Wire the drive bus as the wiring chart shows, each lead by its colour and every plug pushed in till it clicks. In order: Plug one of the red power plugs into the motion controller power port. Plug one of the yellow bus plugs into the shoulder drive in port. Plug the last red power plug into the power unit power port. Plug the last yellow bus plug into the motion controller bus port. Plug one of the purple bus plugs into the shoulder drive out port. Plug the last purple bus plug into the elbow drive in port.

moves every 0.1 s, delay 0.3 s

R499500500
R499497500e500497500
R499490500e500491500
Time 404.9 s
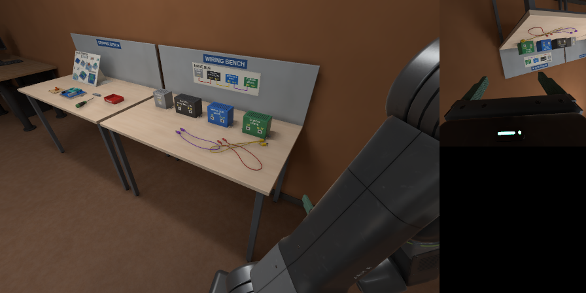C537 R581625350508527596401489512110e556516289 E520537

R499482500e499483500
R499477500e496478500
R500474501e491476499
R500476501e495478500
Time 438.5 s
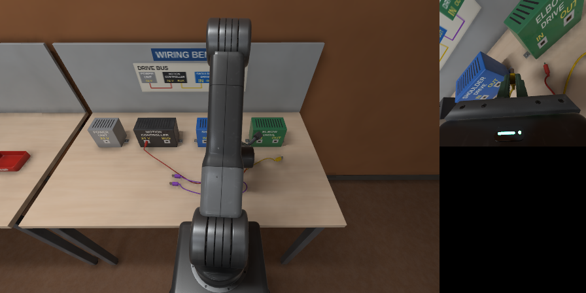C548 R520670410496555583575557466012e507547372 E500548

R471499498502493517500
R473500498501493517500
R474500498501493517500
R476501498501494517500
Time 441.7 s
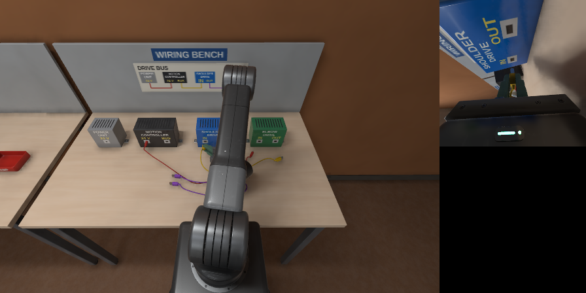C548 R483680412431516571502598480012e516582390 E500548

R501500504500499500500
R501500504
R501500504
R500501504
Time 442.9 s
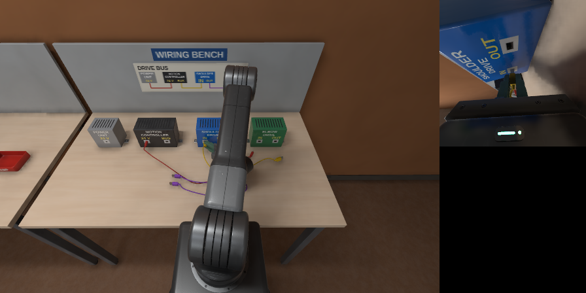C548 R484681418430516570502598480012e517583390 E500548

R500501506
R499501507
R500501506
R500500500
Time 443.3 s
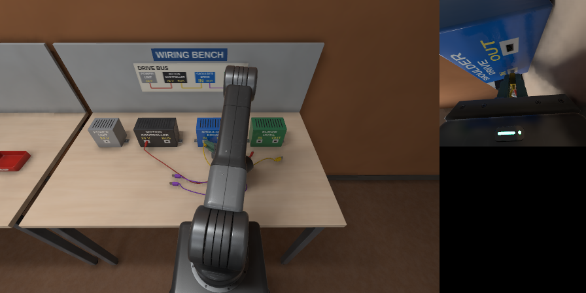C548 R484681420430515570502598480012e517583391 E500548

hold
hold
hold
hold
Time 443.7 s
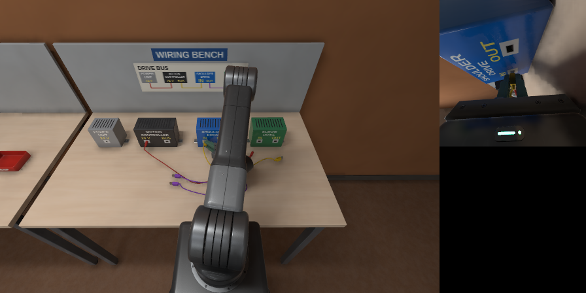C548 R484681419430515570502598480012e517583390 E500548

hold
R500499499500500500500
hold
hold
hold
R500499499500500500520
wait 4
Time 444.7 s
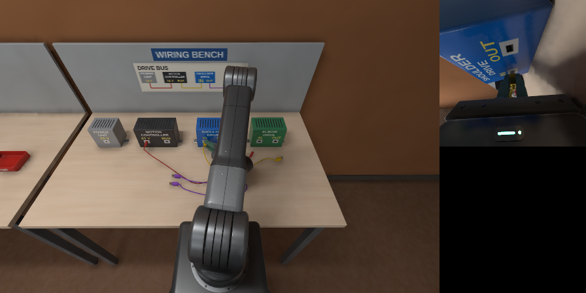C548 R484681419430515570501598480012e517583390 E500548

hold
R500500499500500499500
R500500499500500497500
R500499499500499494500
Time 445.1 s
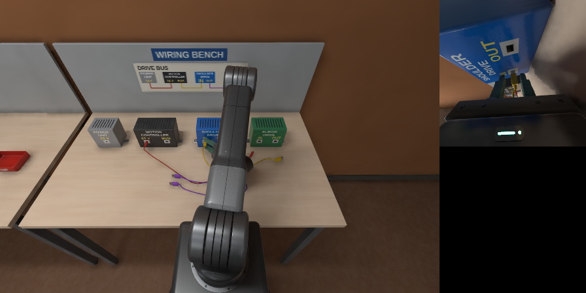C548 R484681419430515570501598480032e517583390 E500548

R501499498501498490500
R502499497502497487500
R501500497502497484500
R500499497502497482500
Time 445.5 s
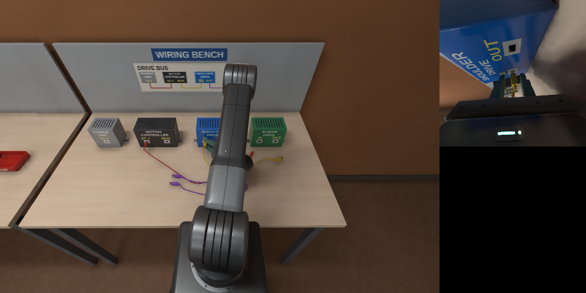C548 R484681419431521569510598481032e517579389 E500548

R500499498502497481500
R499500498502497481500
R499500499502497481500
R499499499502497481500
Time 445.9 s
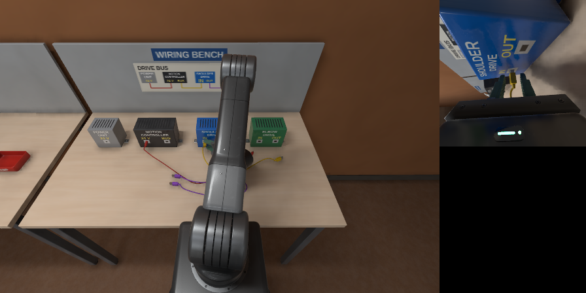C548 R485681418435536567536592485032e513570386 E500548

R499499499502498482500
R499500498502498482500
R499500498502498481500
R499499499502498481500
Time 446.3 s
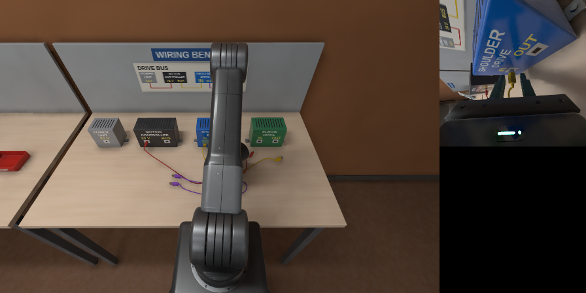C548 R485682418445551566561579490032e505562382 E500548

R498499499502498481500
R499499499502498481500
R499500499502499481500
R499500499502499481500
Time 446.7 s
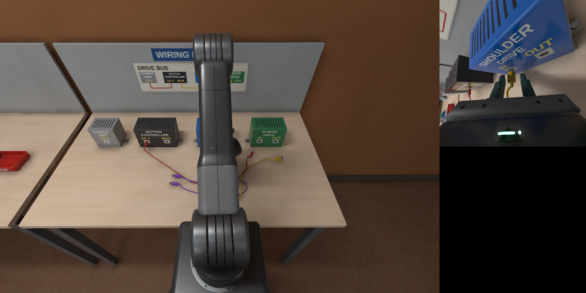C548 R484682418458562566581559495032e494555378 E500548

R499500500502499481500
R499500501502499482500
R499501501502500482500
R500501500502500482500
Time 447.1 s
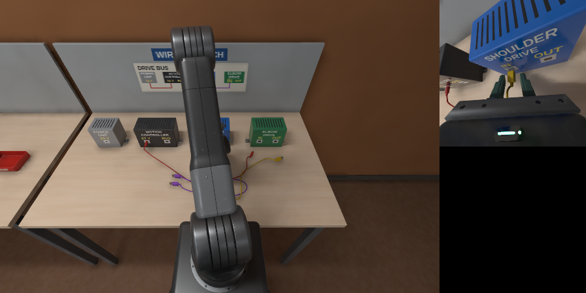C548 R484682418476570567594534498032e483550373 E500548

R500500500502500484500
R500500500502500487500
R500501500501500491500
R500501500500500494500
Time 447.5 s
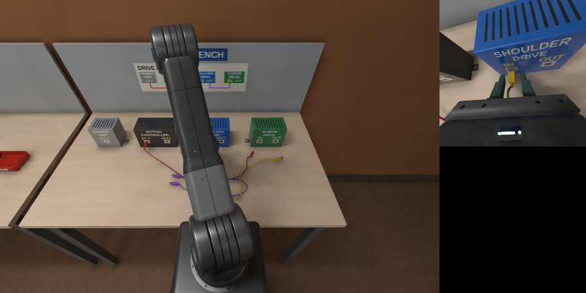C548 R484682418493571570600509500032e474549369 E500548

hold
hold
hold
hold
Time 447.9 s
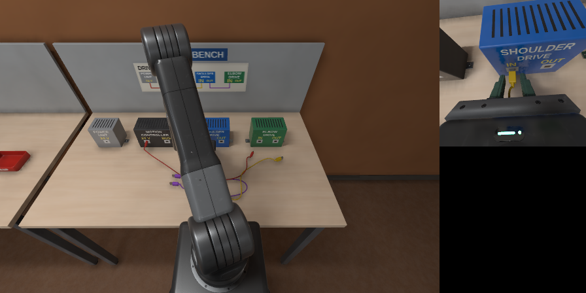C548 R483683418500571570600499500032e472549368 E500548

hold
hold
hold
R502499499
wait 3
R500498499501499500500
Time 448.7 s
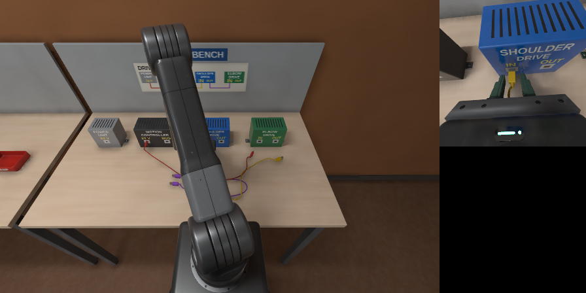C548 R484683418500571570600499500032e472549368 E500548

R500497499
R500497499501499501500
hold
R500499499
hold
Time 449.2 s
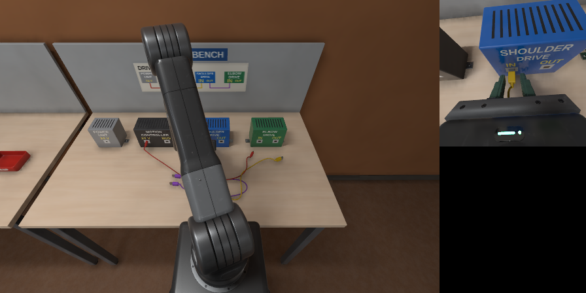C548 R484682418500571571600500501032e472548368 E500548

R500499499500500500468
hold
hold
hold
hold
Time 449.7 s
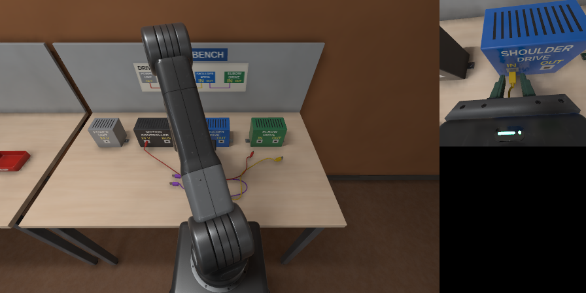C548 R483682418499570571600500501032e472548368 E500548

hold
R501499499501500500500
R501500499503500500500
R501500499505501500500
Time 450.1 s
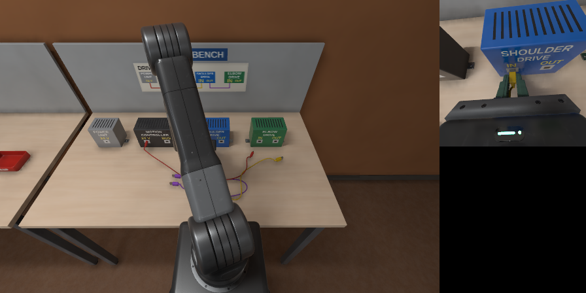C548 R483682418499570571600500501015e472548368 E500548

R501500500507501500500
R501500501507500500500
R501500503
R500499505
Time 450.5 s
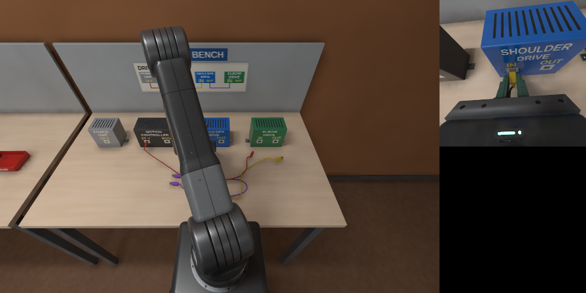C548 R484682418499565576600500501015e470552370 E500548

R500499506
R500499507
R500499508
R500499509
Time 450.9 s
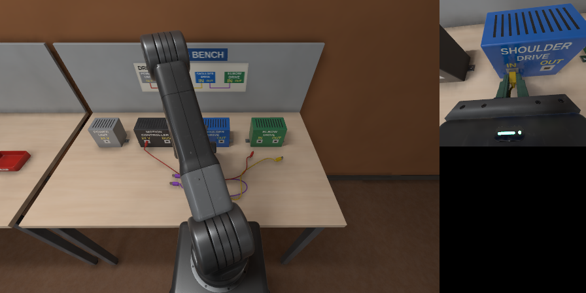C548 R484682419499564577600500501015e470553371 E500548

R501499509
R500499509
R500500500501500500500
hold
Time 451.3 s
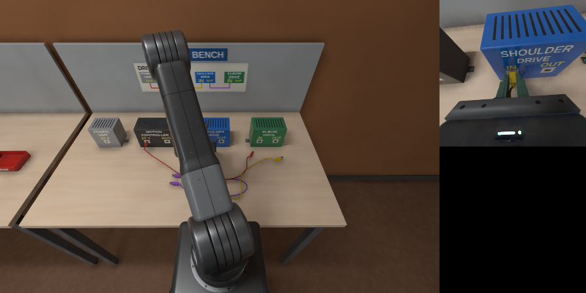C548 R484682421499564577600500501015e470553371 E500548

hold
hold
hold
hold
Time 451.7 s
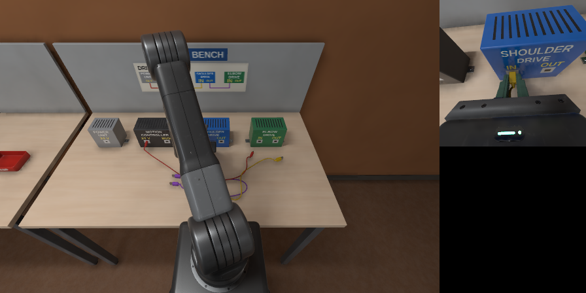C548 R483682420499563577600500501014e470553371 E500548

R501499501501500500514
hold
hold
hold
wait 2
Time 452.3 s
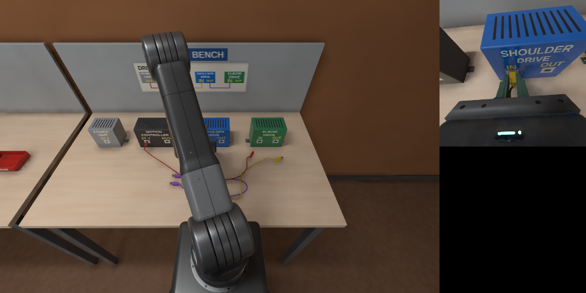C548 R484682420499563578600500501016e470553371 E500548

R500499498
R500497497
R501493495
R503489493500501500500
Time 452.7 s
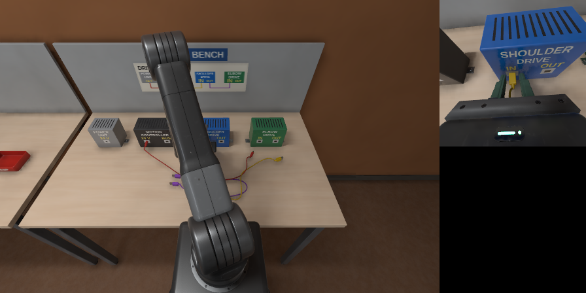C548 R484682420499563578600500501028e470553371 E500548

R507485491500503500500
R516483489499505500500
R525483489499506501500
R536487490498508501500
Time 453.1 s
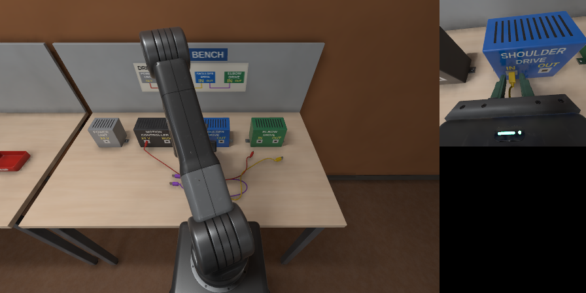C548 R485678418501563578600500499028e471549368 E500548

R543491492498510500500
R547495492498510500500
R548499492498510500500
R549503493498510500500
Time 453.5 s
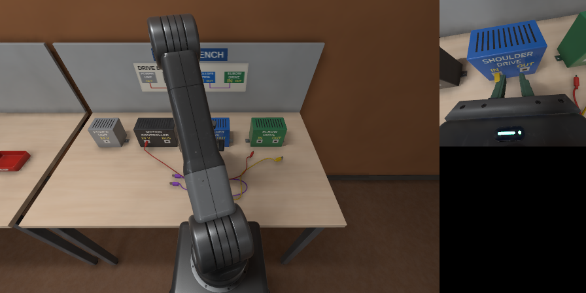C548 R499673414509565576599501488028e480542365 E500548

R549506492498510501500
R548509492499510501500
R545511493499510500500
R537512494498509500500
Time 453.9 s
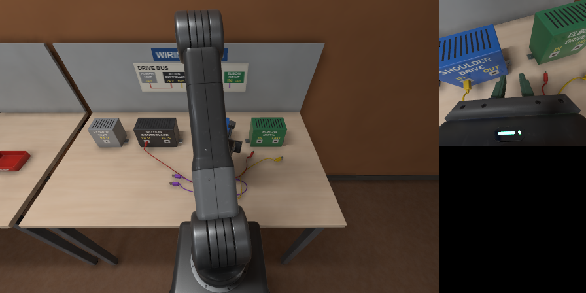C548 R520674411519567571596501473028e494542368 E500548

R529510495498508500500
R520508495499506500500
R511505497500504500500
R505502499
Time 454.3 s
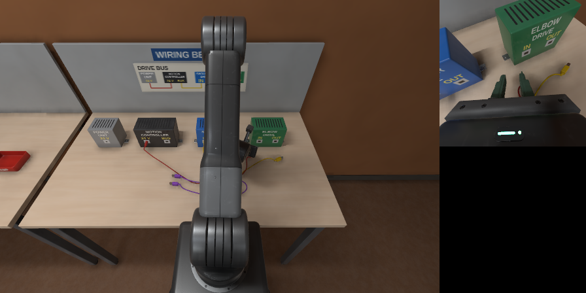C548 R537679409528569567592501461028e505546371 E500548

hold
hold
hold
R499500499
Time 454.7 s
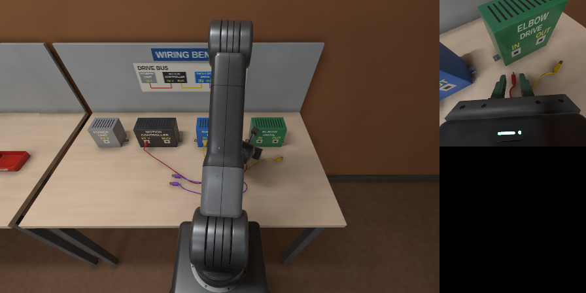C548 R540681408530569565591501457028e508547372 E500548

hold
hold
R500499499
hold
hold
R499499499
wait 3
R500502499
R500505500
R501509502499501500500
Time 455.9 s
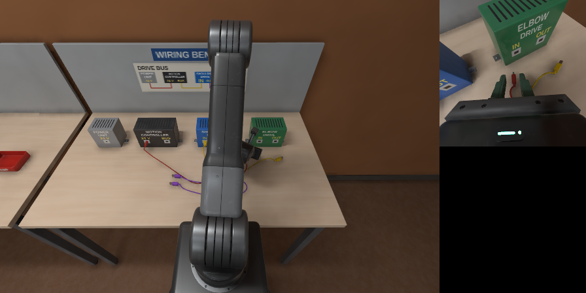C548 R540680408530569565591501457028e507547372 E500548

R502512503
R502515504
R502516504
R502513503
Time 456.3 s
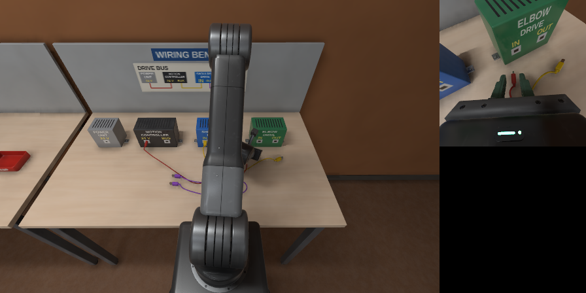C548 R540684409531570565590500457028e508551375 E500548

R502509502
R501506501
R500504501
hold
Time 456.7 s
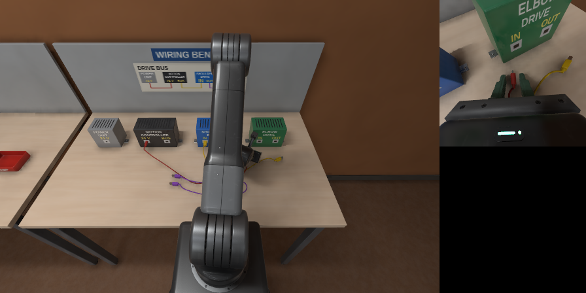C548 R541690411531570565590500457028e509557379 E500548

R500500499
R500499499500500500472
hold
hold
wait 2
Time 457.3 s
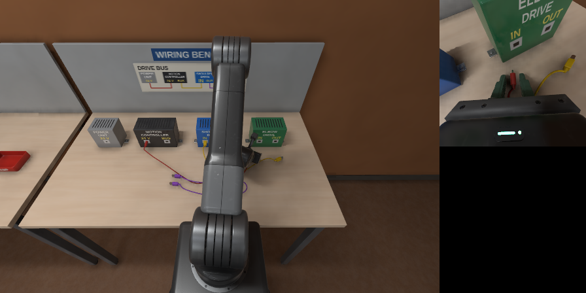C548 R541692412531570564590500457028e509558380 E500548

hold
hold
hold
R500496499
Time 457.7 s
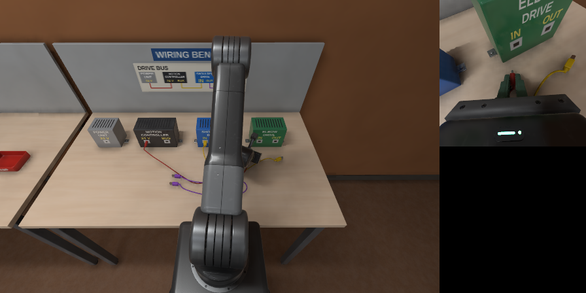C548 R541692412531570564590500457011e509558380 E500548

R499492499
R494486497500499500500
R487480495
R476476492500498500500
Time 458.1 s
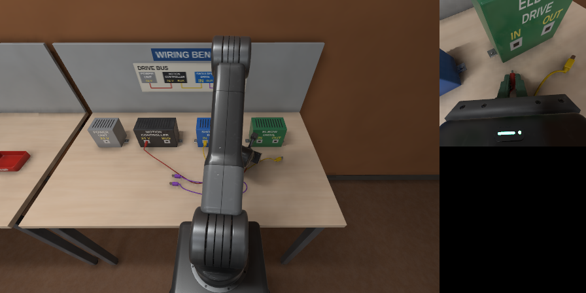C548 R541691411531570564590500457011e509557379 E500548

R467475490500497500500
R460475488500497500500
R456476487500497500500
R453477488500496500500
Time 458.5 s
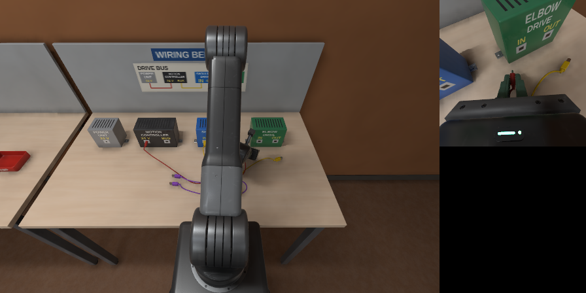C548 R533682409529570565591500459011e500547372 E500548

R452479489500496500500
R451482489499496500500
R450484490499497500500
R449486491500497501500
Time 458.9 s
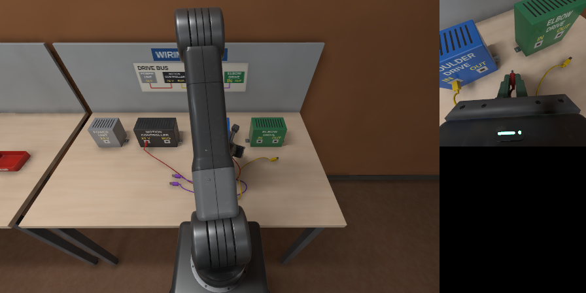C548 R514672404526570567593500463011e486536361 E500548

R449487492500496501500
R449489494500496500500
R448491496500496500500
R447494497499496501500
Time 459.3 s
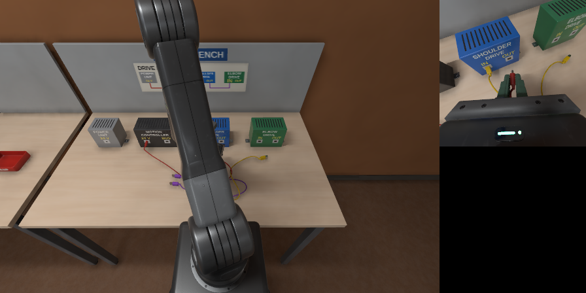C548 R492665400523570568595500468011e474530349 E500548

R447496499499496501500
R447497500500496501500
R447498500500496500500
R447499500500496500500
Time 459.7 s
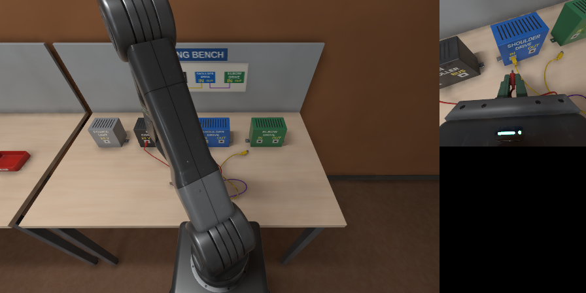C548 R473662398520570568596499472011e467528342 E500548

R447500500500496501500
R447501501500496501500
R448501501500496501500
R448502501500496500500
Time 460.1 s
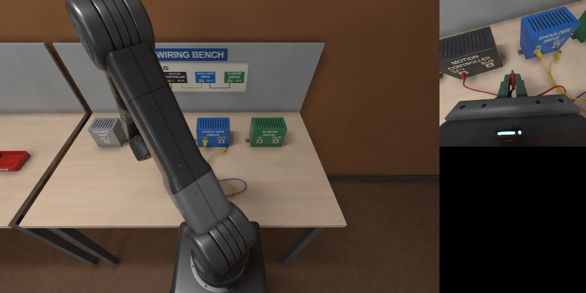C548 R446661398516570569598499478011e456530337 E500548

R448503502500496500500
R448505503500496501500
R449507503500496501500
R449509504500496501500
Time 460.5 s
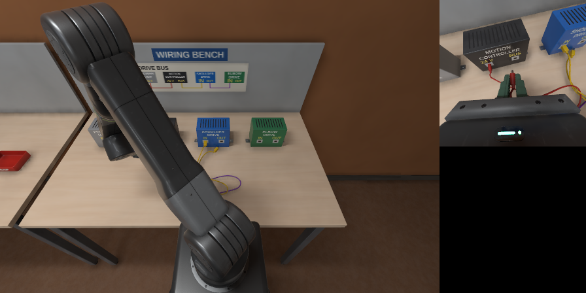C548 R423662399512570570599499484011e446535336 E500548

R450511506500496500500
R450512507500496500500
R451514508500496501500
R452516508500496501500
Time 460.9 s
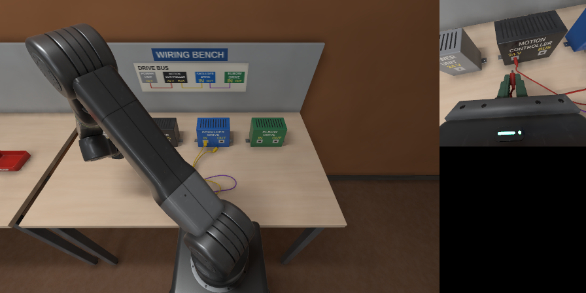C548 R400666401508571570599500489011e436544337 E500548

R453517509500496501500
R456518509500496501500
R461519510501497501500
R470517510501497500500
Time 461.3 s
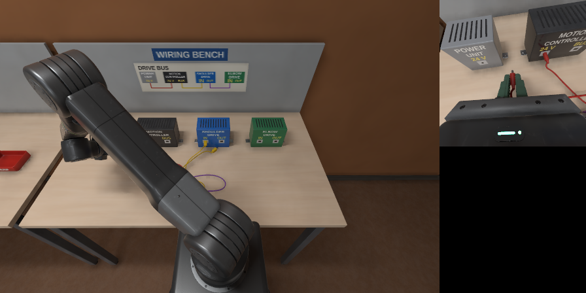C548 R379673404504571570600499494011e426557339 E500548

R479513508
R489508506500499501500
R496504504
R500501501
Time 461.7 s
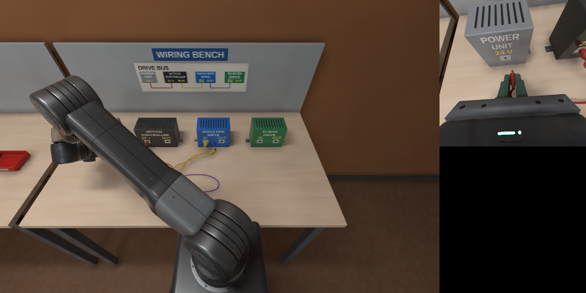C548 R363681409502571571600499499011e420570341 E500548

hold
hold
hold
hold
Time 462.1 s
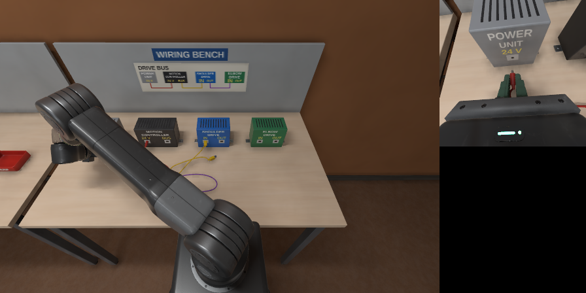C548 R361683410501571571600500499011e419572342 E500548

hold
hold
hold
hold
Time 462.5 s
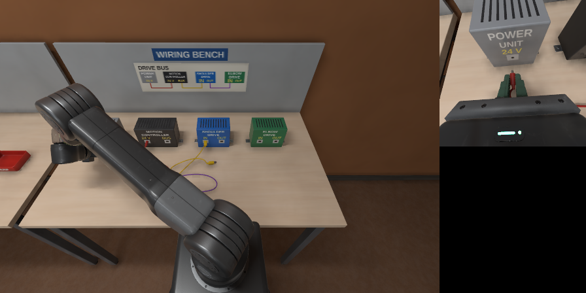C548 R361683410501571571600500499011e419572342 E500548

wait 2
R502499500
R502498501
R502498502
R502497503500499500500
R502497504
R502497505
R502498505501500500500
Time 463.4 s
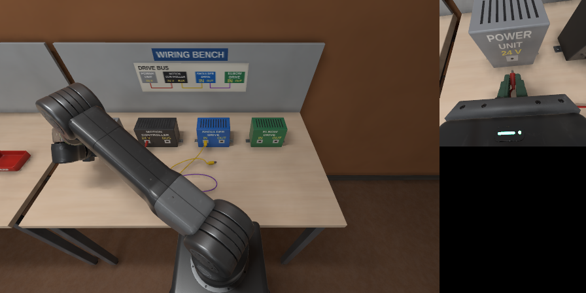C548 R361683411500571571600500499011e419572342 E500548

R502497504
R501497504
R501497505
R501499505
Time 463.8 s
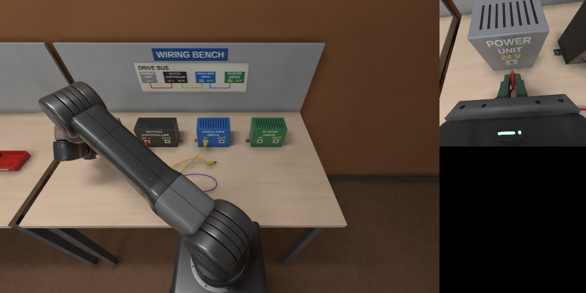C548 R362682413500570571600500500011e420572343 E500548

R501499504500499501500
R501499504
R501498504
R501499504
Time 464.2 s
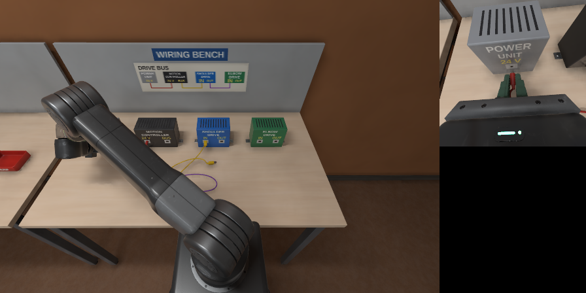C548 R362682416500570571600500500011e421572345 E500548

R501499504
R501498504
R501498505
R501499505
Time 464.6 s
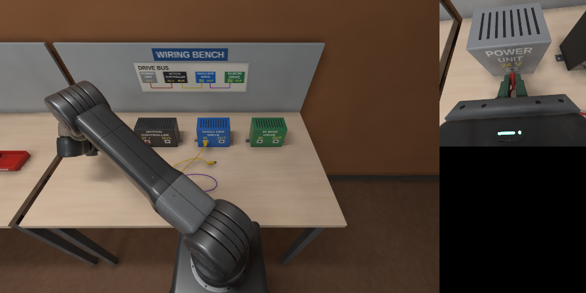C548 R362682418499570571600500501011e421573346 E500548

R501499506
R501499507
R501499508
R501499509
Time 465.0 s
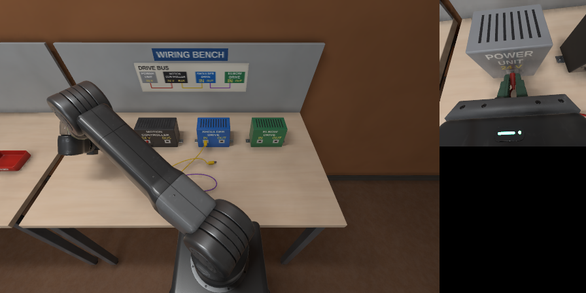C548 R362682419499571571600500501012e421573347 E500548

R501499508
R501499509
R501499510502500500500
R501499500501500500500
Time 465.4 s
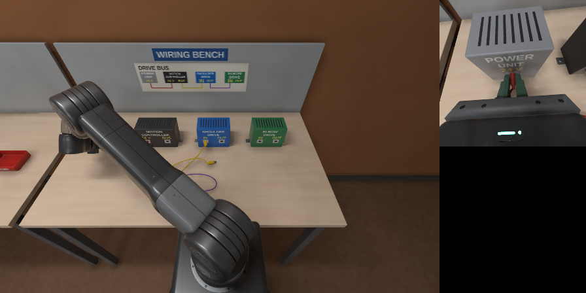C548 R362682421499571570600500501012e422574348 E500548

hold
hold
R502499502
hold
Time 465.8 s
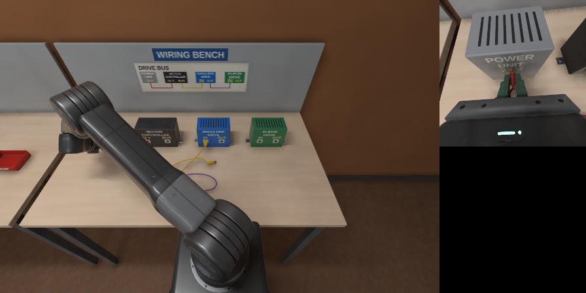C548 R362682420499571570600500501012e422574347 E500548

hold
R501499499500500500500
hold
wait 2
R501499499500500500517
